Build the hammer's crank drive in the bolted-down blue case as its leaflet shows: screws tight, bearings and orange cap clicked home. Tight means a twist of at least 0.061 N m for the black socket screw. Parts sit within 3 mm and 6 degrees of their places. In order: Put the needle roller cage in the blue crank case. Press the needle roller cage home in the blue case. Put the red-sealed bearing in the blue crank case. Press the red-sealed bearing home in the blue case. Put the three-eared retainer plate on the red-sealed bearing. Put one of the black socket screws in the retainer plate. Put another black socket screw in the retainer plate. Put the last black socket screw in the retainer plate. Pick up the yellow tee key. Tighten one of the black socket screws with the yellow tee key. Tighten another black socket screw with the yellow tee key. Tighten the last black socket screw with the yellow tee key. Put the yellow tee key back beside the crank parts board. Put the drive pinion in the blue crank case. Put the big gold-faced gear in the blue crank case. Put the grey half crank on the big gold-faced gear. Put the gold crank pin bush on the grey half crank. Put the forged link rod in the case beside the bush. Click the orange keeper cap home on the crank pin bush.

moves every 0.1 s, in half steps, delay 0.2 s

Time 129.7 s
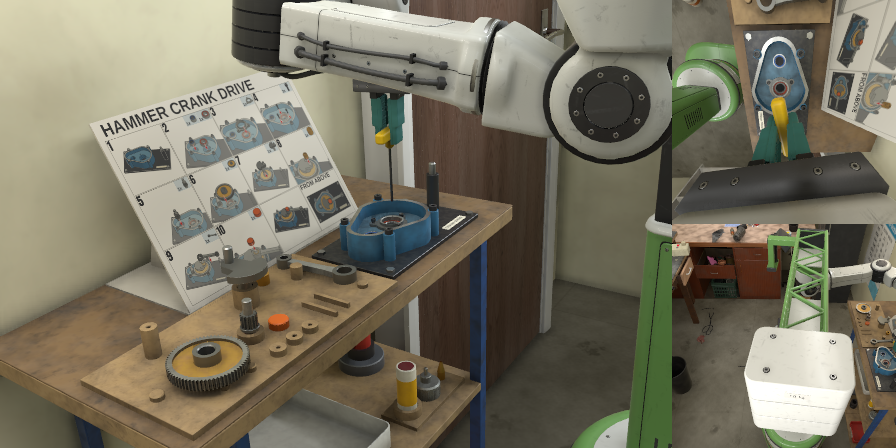C523 R516586541500600500407500536015e483528465

R488500494499394498500e498490494
R489500495499394498500e497486490
R489498495500394500500e497486490
R488500494500396500500e497486490
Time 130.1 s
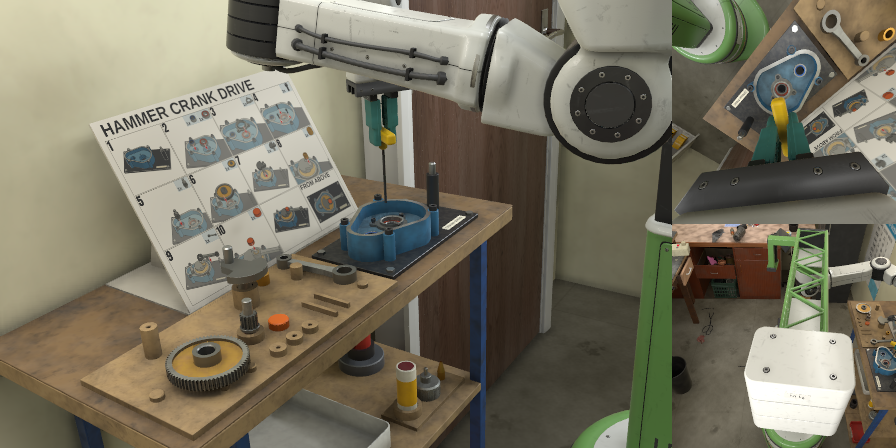C523 R513586540500600500409500459015e482525464

R488500494500396500500
R489502495500394500500
R489502495500394500500e499488491
R489504495500394500500e501484494
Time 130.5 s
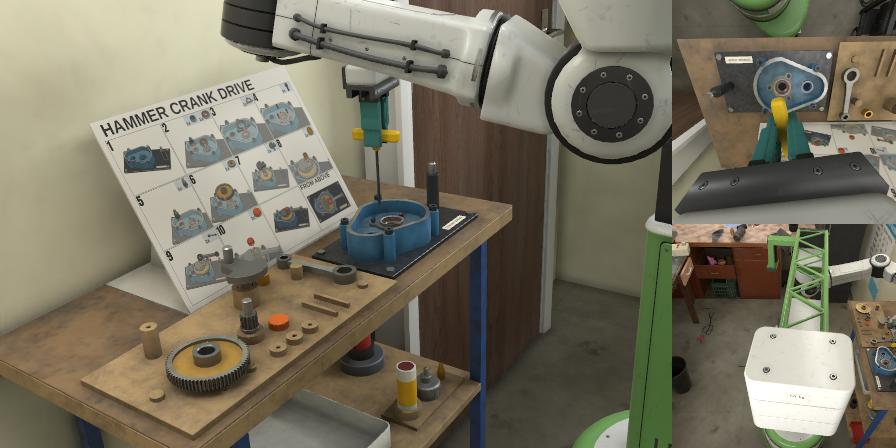C523 R511586539500600500465500406015e482522462

R492506496500394500500e500486493
R492508496500396500500e500492497
R495508496500406500500e500492497
R499510498500422500500e502494499
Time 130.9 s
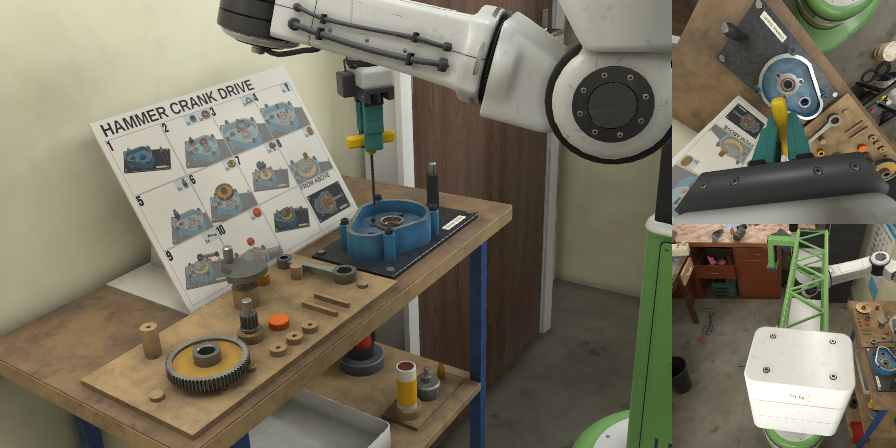C523 R509588538500600500542500409015e481520460

R500512500500454500500e501500502
R500516500500484500500e498508501
R500512500e498506501
R500504500500500500500
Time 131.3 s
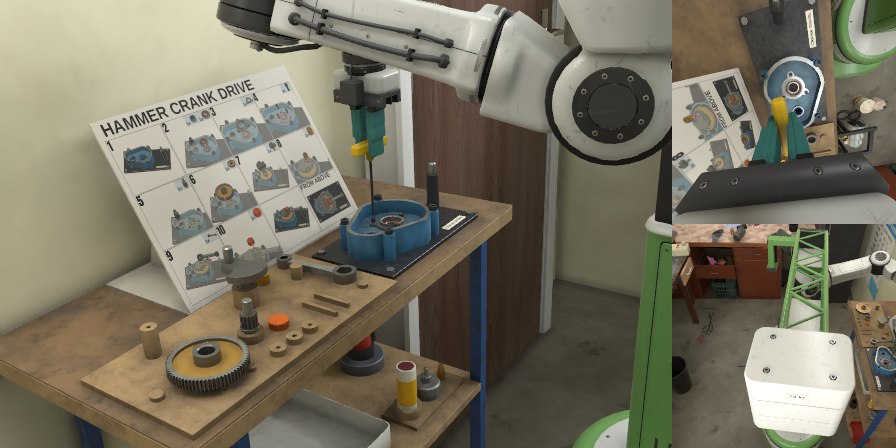C523 R508590537500600500577500437015e482519460

hold
hold
R500502500
R500506500
R502508499
